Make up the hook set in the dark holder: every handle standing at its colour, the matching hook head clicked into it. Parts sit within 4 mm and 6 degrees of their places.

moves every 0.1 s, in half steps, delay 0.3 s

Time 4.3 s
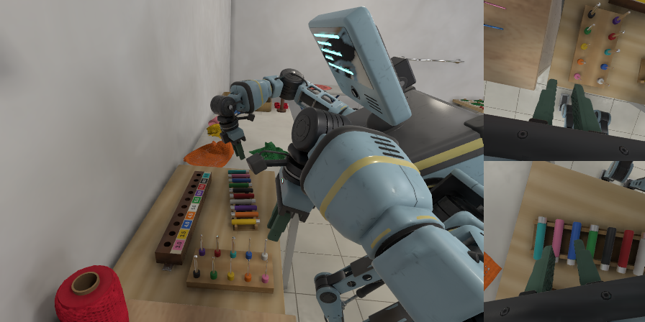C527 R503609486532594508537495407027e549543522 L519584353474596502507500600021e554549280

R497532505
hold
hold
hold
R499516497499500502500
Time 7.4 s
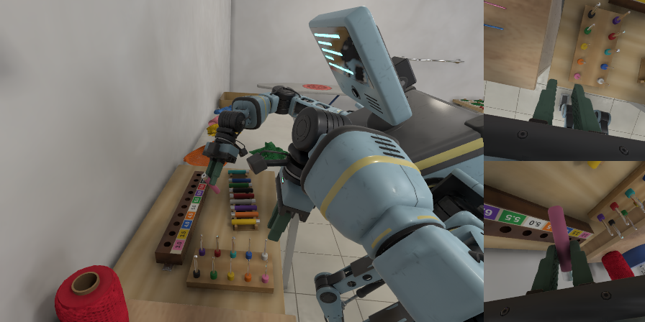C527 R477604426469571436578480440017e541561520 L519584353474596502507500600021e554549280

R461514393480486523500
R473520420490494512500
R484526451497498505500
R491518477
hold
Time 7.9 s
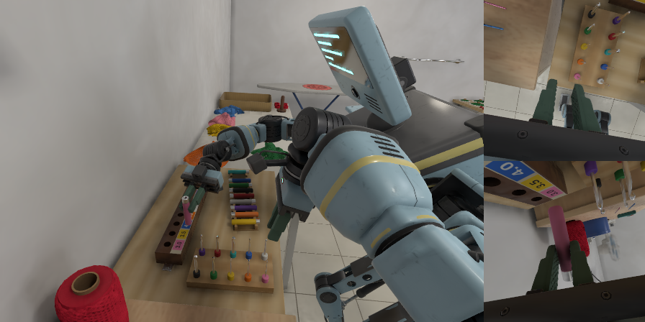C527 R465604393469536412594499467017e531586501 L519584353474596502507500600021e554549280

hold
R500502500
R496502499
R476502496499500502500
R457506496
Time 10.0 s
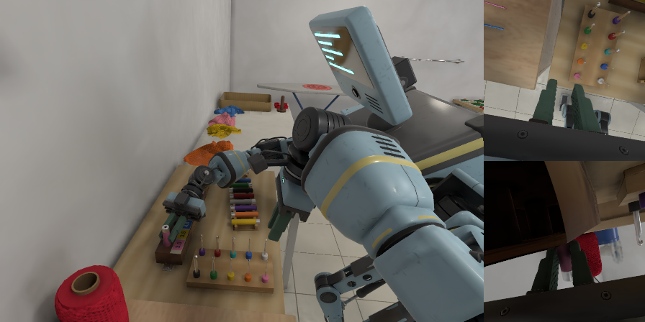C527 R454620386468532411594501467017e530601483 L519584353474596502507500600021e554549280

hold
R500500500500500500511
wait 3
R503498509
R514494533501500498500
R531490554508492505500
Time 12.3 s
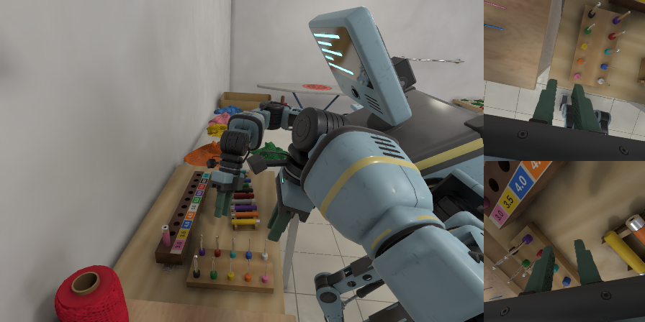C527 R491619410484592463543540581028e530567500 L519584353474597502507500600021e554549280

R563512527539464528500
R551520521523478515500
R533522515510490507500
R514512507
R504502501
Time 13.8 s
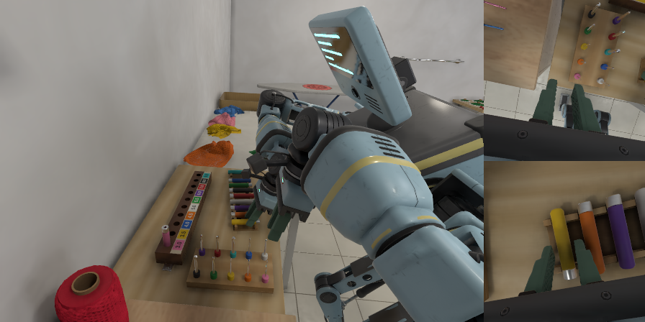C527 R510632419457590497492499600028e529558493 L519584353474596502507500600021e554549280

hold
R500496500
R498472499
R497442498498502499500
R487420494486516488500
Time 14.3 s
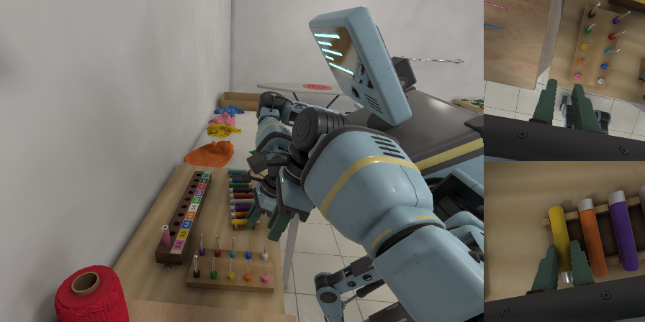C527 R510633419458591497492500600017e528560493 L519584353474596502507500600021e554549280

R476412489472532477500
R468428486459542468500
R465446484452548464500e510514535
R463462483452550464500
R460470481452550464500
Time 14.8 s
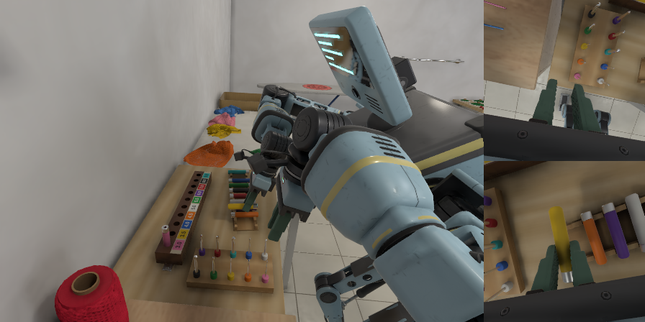C527 R506615417467594489509515598017e531554498 L519584353474596502507500600021e554549280

R457478479450552463500
R452484478452552464500
R450490477452550464500
R450494477452550464500
R449496479452550464500
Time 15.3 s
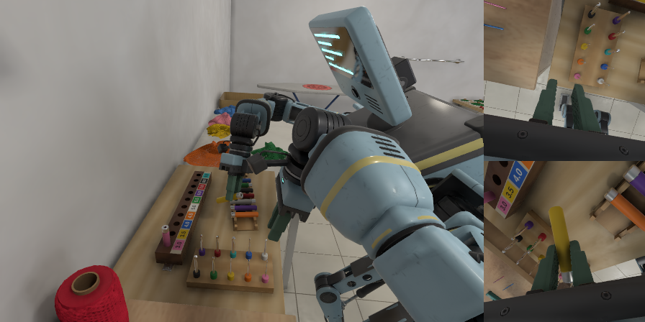C527 R495606412488589456562542567017e533562506 L519584353474596502507500600021e554549280

R448498478450552463500e505544511
R449500476452552464500e506546506
R446500476453550466500e503546499
R438504474454548468500
R432510472458544470500
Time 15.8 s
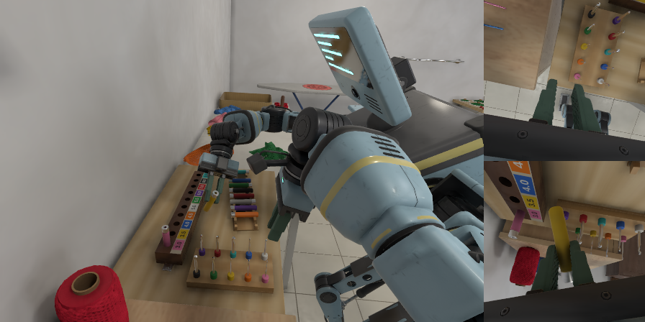C527 R481605406486565425595530509017e533575508 L519584353474596502507500600021e554549280

R442516476473528480500
R459522482487512491500
R479514491497504498500
hold
R500500500
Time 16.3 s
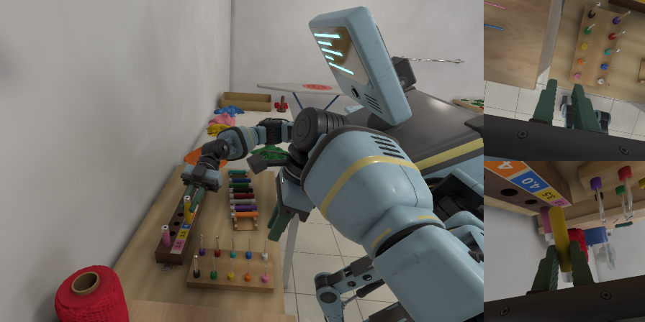C527 R465607399471543414595500468017e532587504 L519584353474596502507500600021e554549280

hold
R497500498
R478500493
R460504488
R461514486
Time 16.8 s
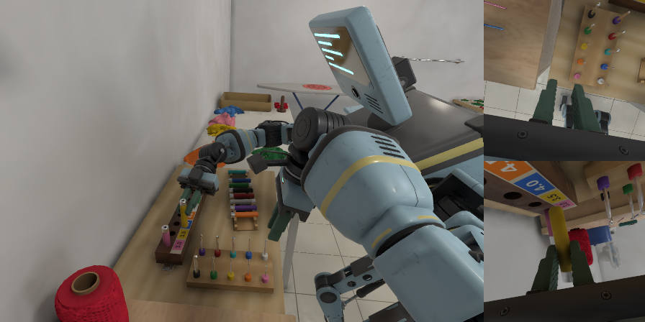C527 R463609398470542414595500467017e532589502 L519584353474596502507500600021e554549280

R471520490
R484520495
R494518498
R499522502
R500526500
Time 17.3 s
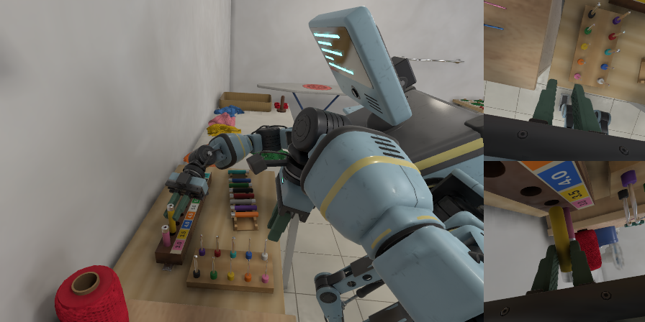C527 R455612396471542414595500468017e530591493 L519584353474596502507500600021e554549280

R500528500
R500526500
R500520500
R500514500
hold
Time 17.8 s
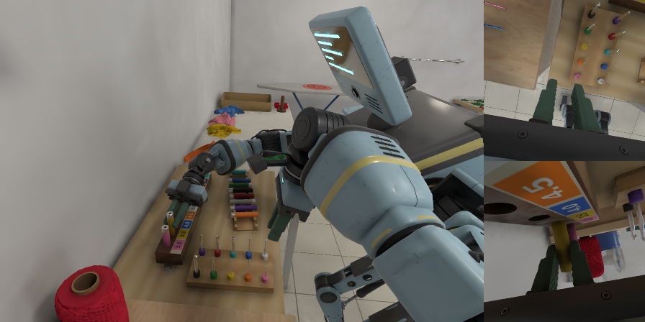C527 R455618396471542414595500468017e530595491 L519584353474596502507500600021e554549280

hold
R500502500501500498511
hold
hold
hold
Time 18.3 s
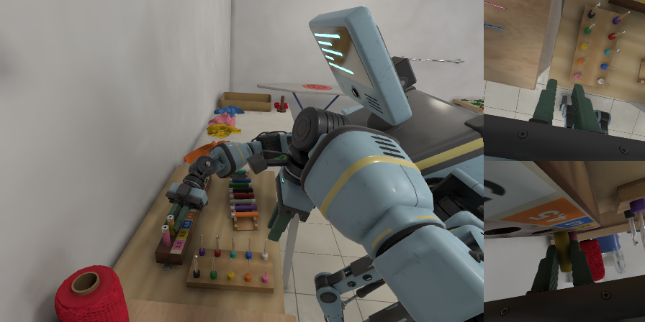C527 R455621396470542414595500467017e531597491 L519584353474596502507500600021e554549280

R502498504
R510492525
R520486554501502498500
R534486582507508493500
R546490597514514483500
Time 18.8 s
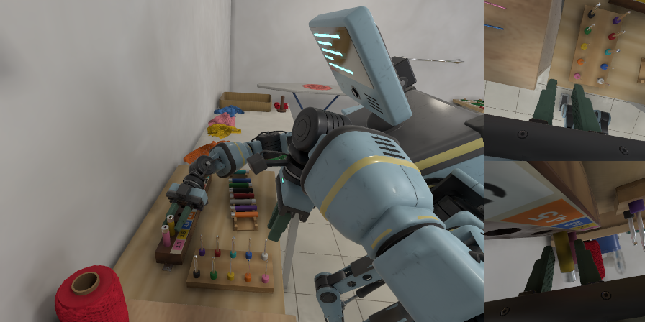C527 R455621396471543414595500468028e531597491 L519584353474596502507500600021e554549280

R549494597524522468500e525416586
R549500590533530457500
R549502590539536452500
R551504593541538448500
R550502595542540446500
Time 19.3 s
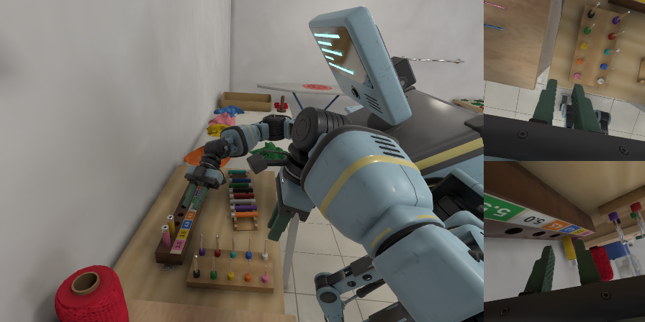C527 R466618420468559426588489454028e537586513 L519584353474596502507500600021e554549280

R551502593543542445500
R552500592545542443500
R554500593545540443500e497454483
R555500594543540445500e495464482
R556500597543542445500e493472481
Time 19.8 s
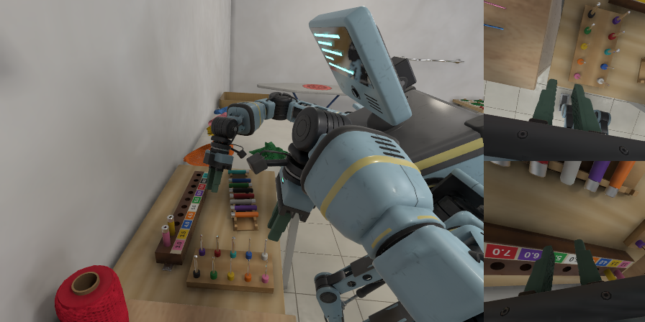C527 R480619445486592465555477419028e540564520 L519584353474596502507500600021e554549280

R558504598539536452500
R558506598530526462500
R549516582519516474500
R530522553509508489500
R514518526
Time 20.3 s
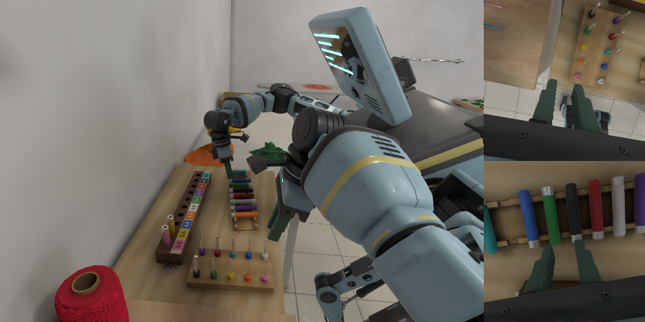C527 R495620471526597499514495401028e540556518 L519584353474596502507500600021e554549280

R504508508501500498500
hold
R500500500
hold
R499510502
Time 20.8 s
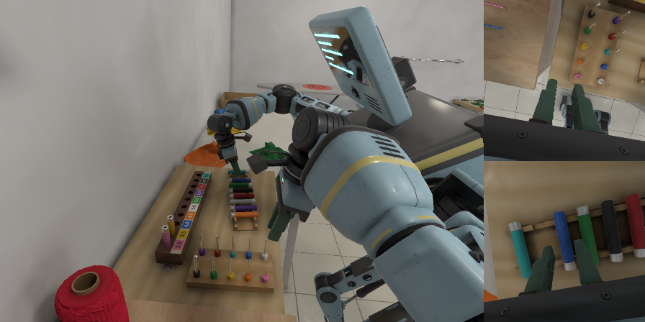C527 R501623481534594503509500400028e544558523 L519584353474596502507500600021e554549280

R497526501
R498538499
R500542500
R500532500
R500520500500500500473
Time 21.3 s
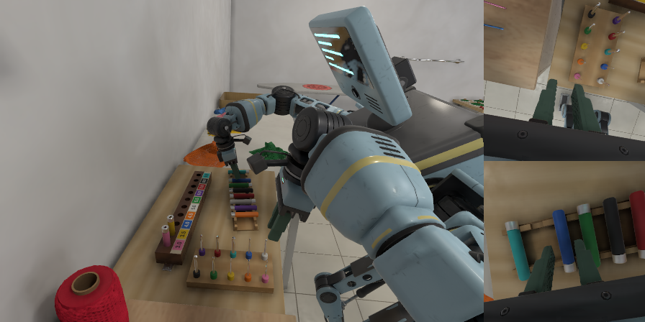C527 R501627481534594503509500400028e543559523 L519584353474596502507500600021e554549280

R500508500
hold
hold
hold
R498478499
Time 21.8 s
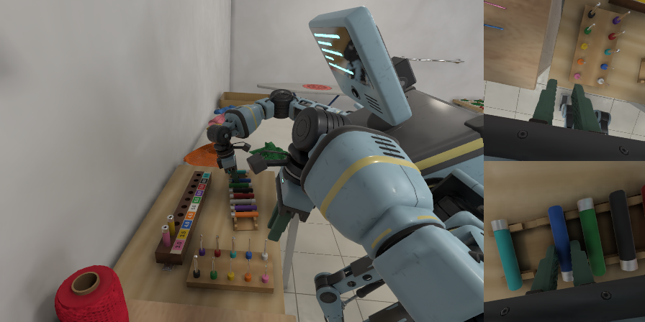C527 R501633481534594503509500400017e543563523 L519584353474596502507500600021e554549280

R498448496e504470498
R489418483495496508500
R478400464487488516500
R464408443476478530500
R450430419464468543500
R443458408458462554500
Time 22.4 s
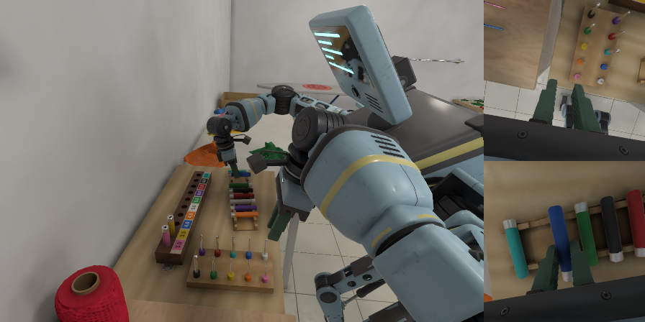C527 R500623479531595502510499400017e544557523 L519584353474596502507500600021e554549280

R441482404455462557500e507516514
R438494402453460557500
R439496400453460557500
R439498400452460559500
R441498401452460559500
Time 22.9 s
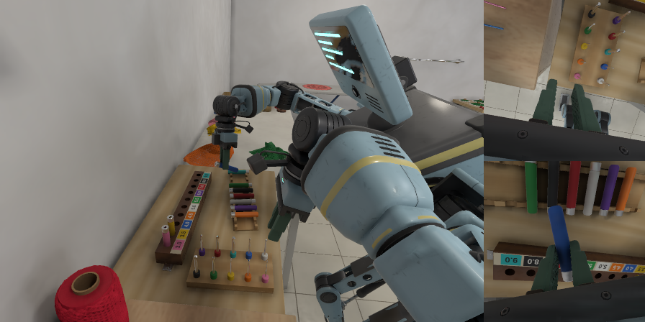C527 R487607458495597474543479412017e546555524 L519584353474596502507500600021e554549280

R443500405455462557500
R446500407458464554500
R445502406462468547500
R442510402468474538500
R447518410477484528500
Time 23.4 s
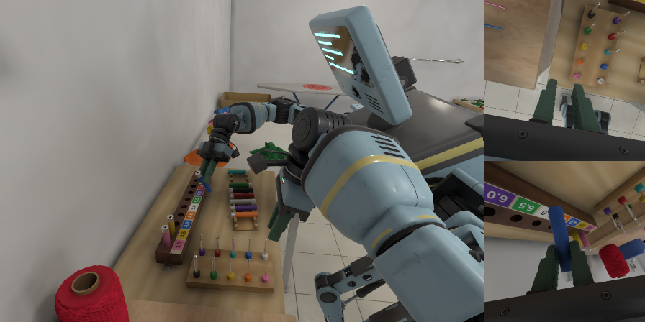C527 R471605431468564431582483446017e542572523 L519584353474596502507500600021e554549280

R464526435488492514500
R479524462496498507500
R491514485499500502500
hold
hold
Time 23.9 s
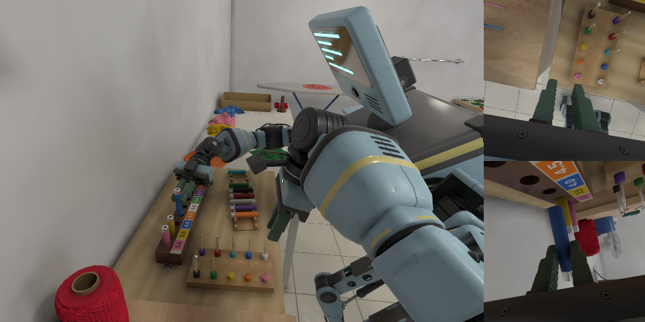C527 R457608408470535411595500467017e534594504 L519584353474596502507500600021e554549280

hold
R500508500
R500516500
R500520500
R500518500
R500520500
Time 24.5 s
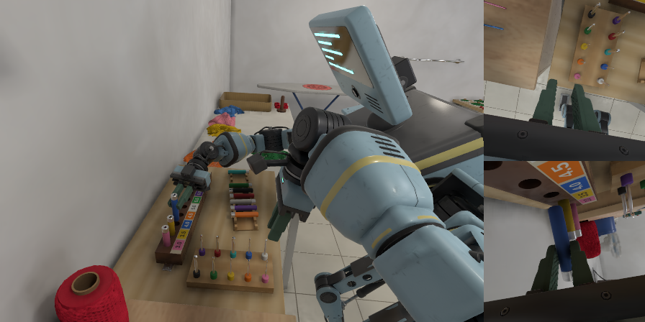C527 R456610406469534411595500467017e534596501 L519584353474596502507500600021e554549280

R500526500
R500530500
R499526502
R499520502
R502514501
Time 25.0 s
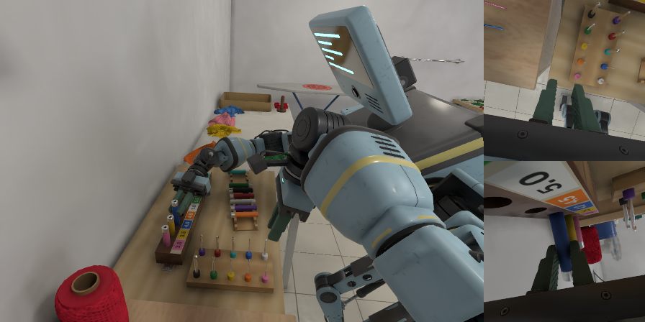C527 R456616406469534411595500467017e534599500 L519584353474596502507500600021e554549280

hold
R500502500
hold
hold
R500502500501500498511
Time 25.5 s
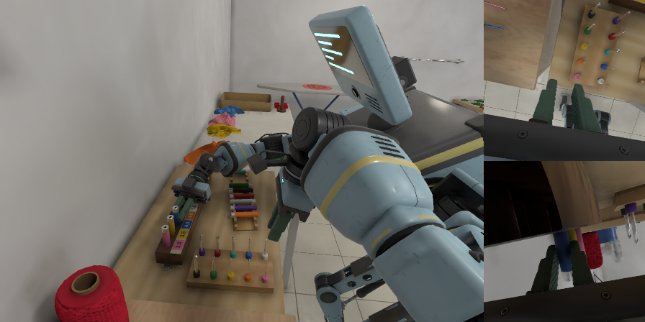C527 R456620406469534411595500467017e535602500 L519584353474596502507500600021e554549280

hold
hold
hold
R506494513e502490518
R517488540
R531484551507506493500
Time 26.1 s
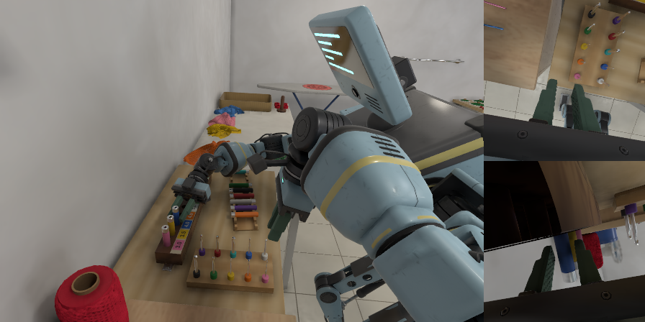C527 R456621406470535411595500467028e535602500 L519584353474596502507500600021e554549280

R546490542519516479500
R556492532525522469500
R553498525527524463500
R544502517529526459500
R542504513533528457500
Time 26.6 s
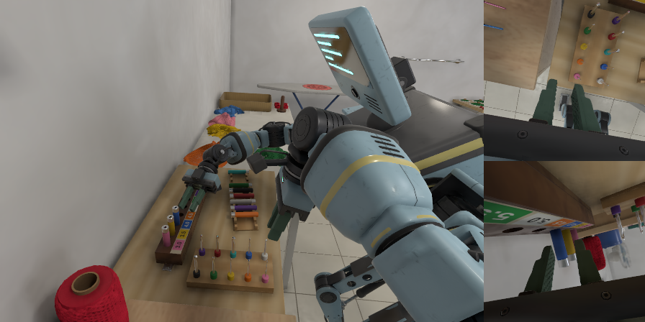C527 R464618416467546418591493459028e538593512 L519584353474596502507500600021e554549280

R546502514537534450500
R553502514542538446500
R558502514545540443500
R561502514546540441500
R559502512546540441500
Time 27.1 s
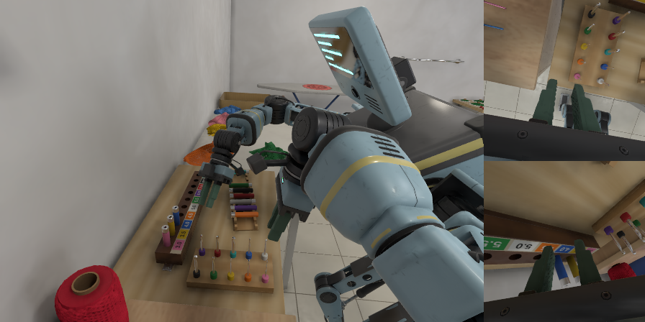C527 R477618421474580446569477431028e536566513 L519584353474596502507500600021e554549280

R562502512545540443500
R568506513542538444500
R571508513540536447500
R562518512527524463500e489504462
R547524509515512481500
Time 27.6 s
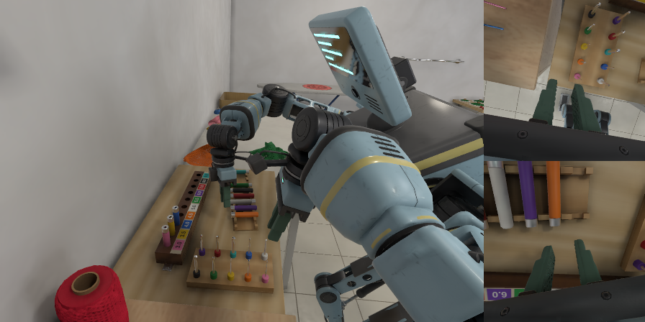C527 R494619425511599489526487404028e530553495 L519584353474596502507500600021e554549280

R527518506
hold
R501500498498500499500
hold
R498502499
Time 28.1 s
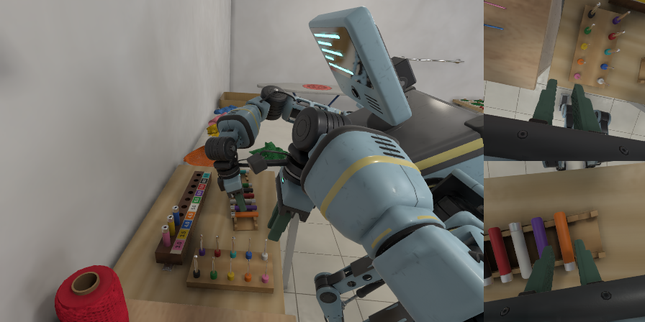C527 R506624427533594503509500400028e528554488 L519584353474596502507500600021e554549280

R497514501
R496528499501500498500
R496538499
R498540499
R500530500
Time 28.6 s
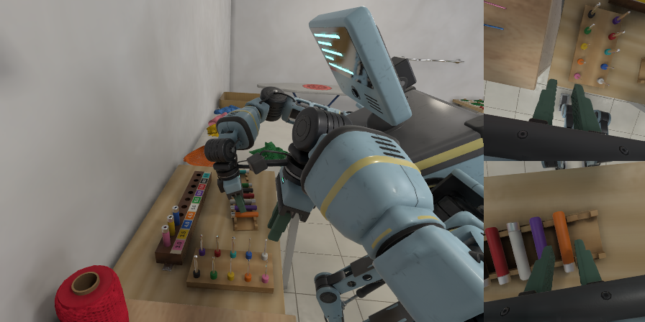C527 R506625427534594503509500400028e528555488 L519584353474596502507500600021e554549280

R502516501500500500473
R500506500
R500502500
hold
R500498500
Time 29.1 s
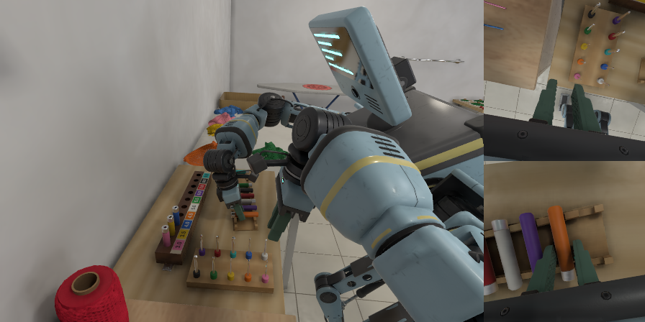C527 R506633427535594503509500400018e527559486 L519584353474596502507500600021e554549280

R498474499
R494442498498498503500
R479416496485488519500
R464406493471476536500
R452420493461466548500
R446442491457462555500e532480576
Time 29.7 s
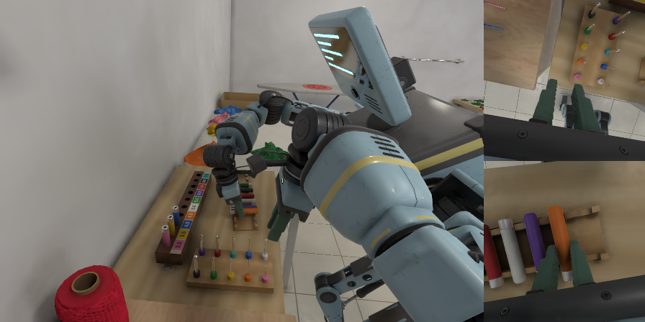C527 R505627427534594503509500400017e528556487 L519584353474596502507500600021e554549280

R439462486455460557500
R434472483454460559500
R432484484453460557500
R431490485453460557500
R435496486457462555500
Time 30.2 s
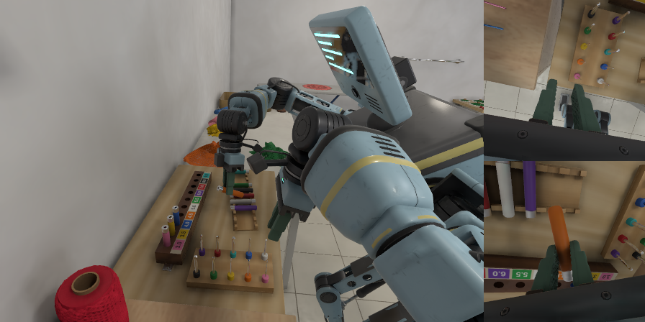C527 R492608424493596472545478413017e535549505 L519584353474596502507500600021e554549280

R439500486460466550500
R442502486463470545500
R439504486468472541500
R437506487470474538500e496624466
R443514489476480530500e495612453
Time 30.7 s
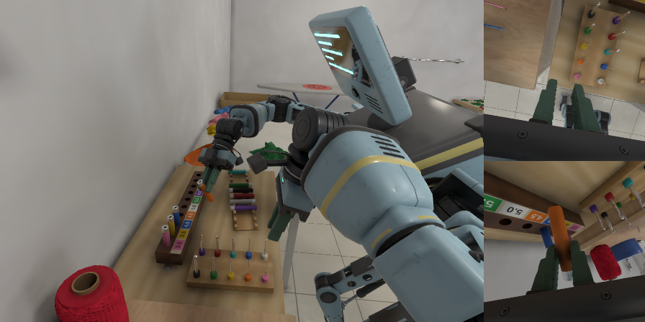C527 R474605420468564430583483446017e539569519 L519584353474596502507500600021e554549280

R452524493486490517500e491572451
R468518494495496508500e491532466
R489510495
hold
R500500500
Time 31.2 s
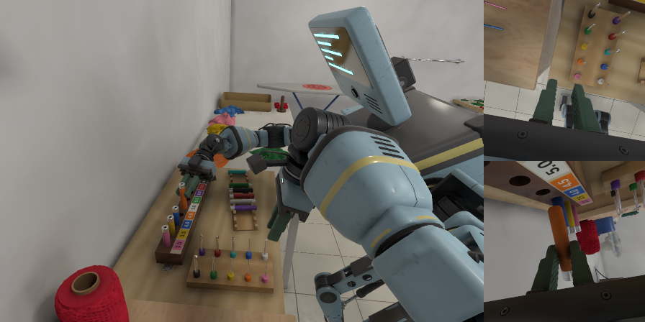C527 R458608418469535411594499467017e538596510 L519584353474596502507500600021e554549280

hold
hold
R500504500
R500512500502500501500
R500518500
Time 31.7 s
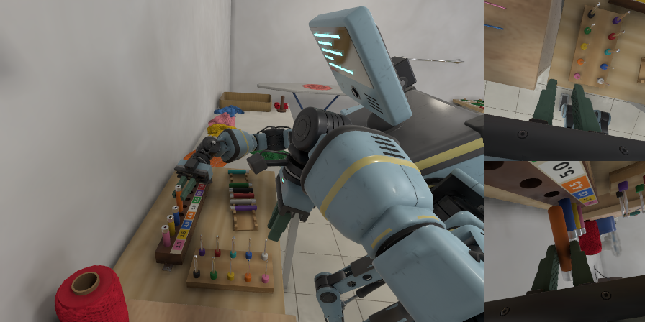C527 R456609417469534411594500467017e537597508 L519584353474596502507500600021e554549280

R500518500
R500520500
R500524500
R500528500
R500528500
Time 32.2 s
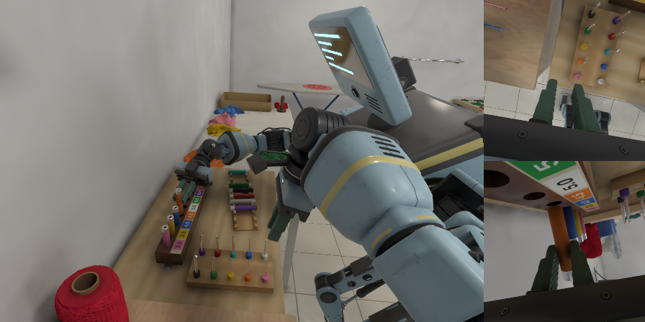C527 R456612417469535411594500467017e537599508 L519584353474596502507500600021e554549280

R500522500
R500516500
R500508500
R500504500
hold
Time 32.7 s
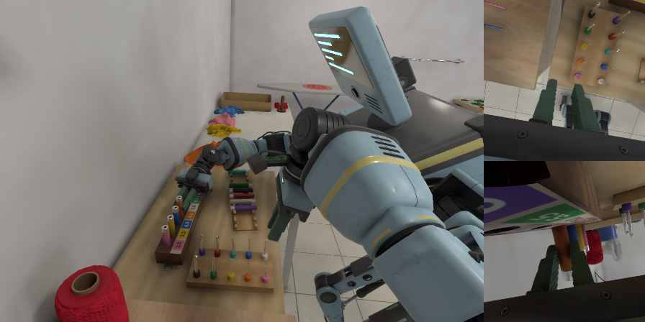C527 R456619417469535411594500467017e538603507 L519584353474596502507500600021e554549280

hold
R500500500500500500511
hold
hold
hold
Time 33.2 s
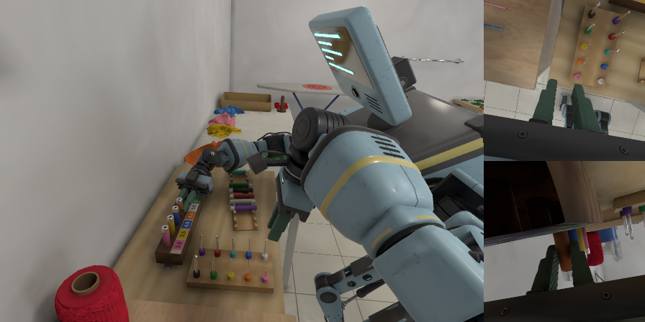C527 R456620417469535411594500467017e539603506 L519584353474596502507500600021e554549280

hold
R506496516
R517488540
R538486556512488508500
R559490556529472521500
R564494545541460532500
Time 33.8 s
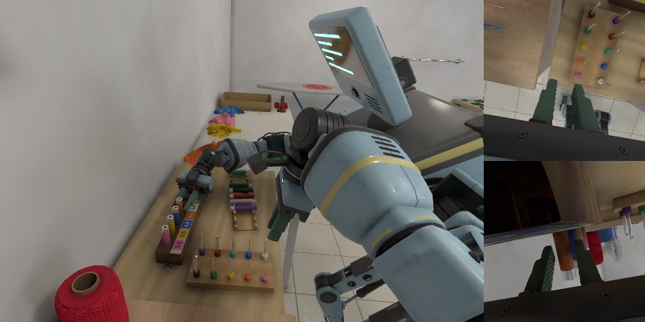C527 R457620418469535411594500467028e539603507 L519584353474596502507500600021e554549280

R557498530548452536500
R549500520550450537500
R546502518550450537500
R546502518551450539500
R546502518551450539500e492450504
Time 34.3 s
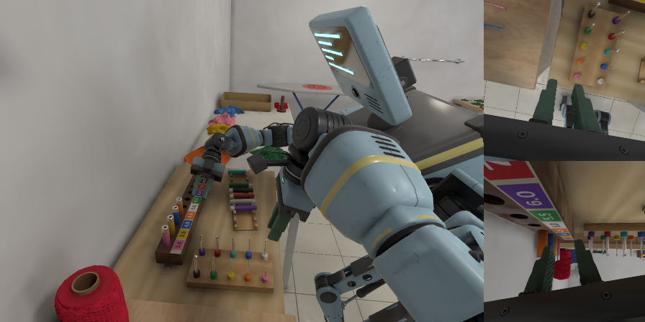C527 R471618431483554417596526497028e543596519 L519584353474596502507500600021e554549280

R546502518550452537500e496450507
R544500520550452537500
R543500519550452537500
R543502519550452537500
R543502519550452537500
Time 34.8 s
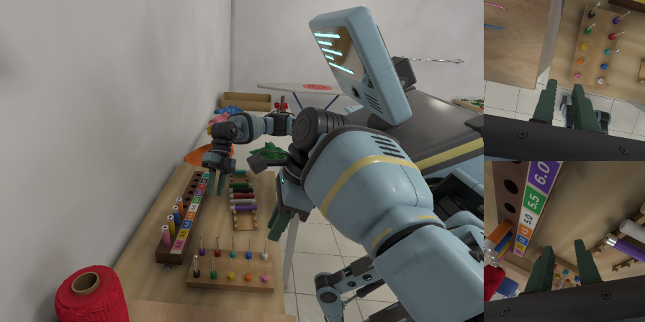C527 R483618436490583445570545556028e541583521 L519584353474596502507500600021e554549280

R543502519550452537500
R549504520548454536500
R558508521545456534500
R553514521533466526500
R544522517517482514500
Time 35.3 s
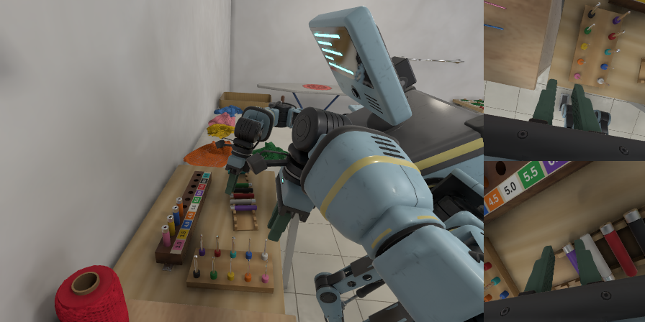C527 R495619441474595481519525595028e541573521 L519584353474596502507500600021e554549280

R527520510507494504500
R509510504
R503504499
hold
hold
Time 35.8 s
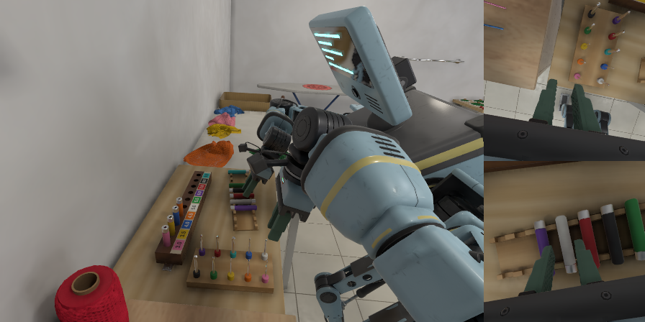C527 R508623446457590496492500600028e543571524 L519584353474596502507500600021e554549280

R500510500501500498500
R500528500
R498540499
R498542499e498516496
R500534500
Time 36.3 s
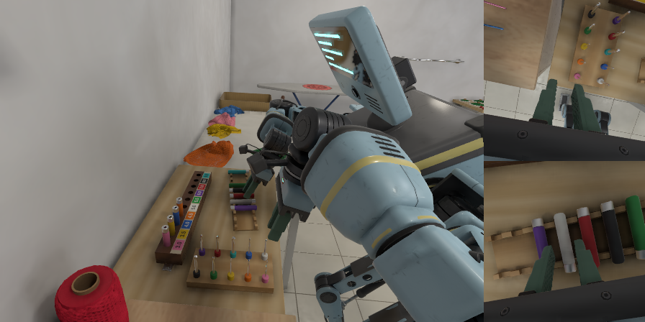C527 R508625446458591497492500600028e543572524 L519584353474596502507500600021e554549280

R500518500500500500473
R502508501
R500504500
hold
hold
